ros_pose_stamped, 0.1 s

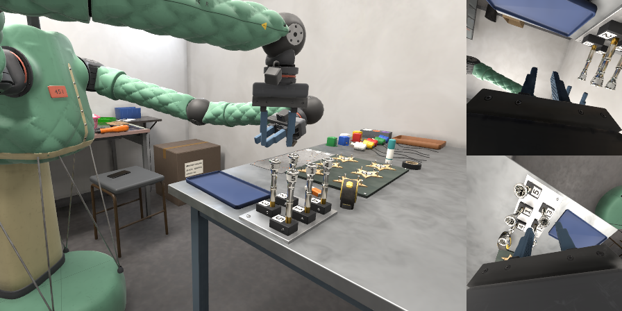R 932 -350 985, 0 0 -100, -100 -6 0, 44. L 898 -185 948, -64 -68 -36, 75 -66 -8, 28. Camera 926 -948 1106, -14 96 -26, 99 15 2
right_pose: {position: {x: 0.9318, y: -0.3497, z: 0.9848}, orientation: {x: 0.729, y: -0.684, z: -0.001, w: 0.001}}
right_gripper: {position: 0.0437}
left_pose: {position: {x: 0.8979, y: -0.1849, z: 0.9482}, orientation: {x: 0.743, y: 0.360, z: -0.528, w: 0.199}}
left_gripper: {position: 0.0283}

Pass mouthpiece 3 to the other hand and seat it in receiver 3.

right_pose: {position: {x: 0.9314, y: -0.3495, z: 1.0209}, orientation: {x: 0.729, y: -0.684, z: -0.002, w: 0.002}}
left_pose: {position: {x: 0.8977, y: -0.1848, z: 0.9484}, orientation: {x: 0.743, y: 0.360, z: -0.527, w: 0.200}}
